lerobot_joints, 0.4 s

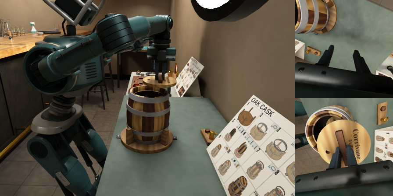R joints 118 22 -95 95 -64 93 -24, 418 -46 307, 1 -1 -100, 99 12 1, 15. L joints 93 59 -65 119 108 -104 79, 372 217 290, 4 -17 -99, -26 95 -17, 52. Torso joints 378. Base. Camera 458 -870 531, -10 93 -36, 99 12 4
{"right_j1.pos": 117.9, "right_j2.pos": 21.9, "right_j3.pos": -95.0, "right_j4.pos": 95.2, "right_j5.pos": -64.2, "right_j6.pos": 93.5, "right_j7.pos": -24.1, "right_grip.pos": 14, "left_j1.pos": 93.1, "left_j2.pos": 59.3, "left_j3.pos": -64.7, "left_j4.pos": 118.8, "left_j5.pos": 108.1, "left_j6.pos": -103.8, "left_j7.pos": 79.2, "left_grip.pos": 48, "t1.pos": 378.1, "forward.pos": 0.0, "left.pos": 0.0, "turn_left.pos": 0.0}

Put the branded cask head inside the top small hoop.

{"right_j1.pos": 117.0, "right_j2.pos": 19.4, "right_j3.pos": -94.9, "right_j4.pos": 96.9, "right_j5.pos": -64.6, "right_j6.pos": 91.2, "right_j7.pos": -20.2, "right_grip.pos": 0, "left_j1.pos": 93.1, "left_j2.pos": 59.3, "left_j3.pos": -64.7, "left_j4.pos": 118.8, "left_j5.pos": 108.1, "left_j6.pos": -103.7, "left_j7.pos": 79.2, "left_grip.pos": 48, "t1.pos": 378.1, "forward.pos": 0.1, "left.pos": 0.0, "turn_left.pos": 0.0}
